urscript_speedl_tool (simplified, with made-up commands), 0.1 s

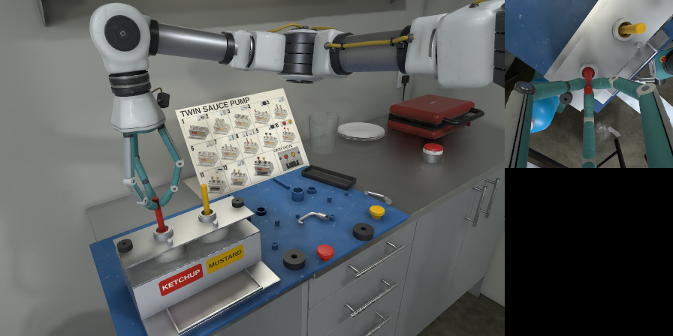R -196 308 518, 0 100 0, 68 0 -74, 7, tips 0 -11 198, 8 5 199, -9 5 199. Base. Camera 525, -2 43 90, 100 6 0

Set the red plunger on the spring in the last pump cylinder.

speedl(in_tool([0.003, 0.000, 0.021, 0.00, 0.00, 0.00]), a=5)
rq_move(255)
set_thumb([0.000, 0.000, 0.000])
set_index([0.000, 0.000, 0.000])
set_middle([0.000, 0.000, 0.000])
set_base([0.000, 0.000, 0.00])
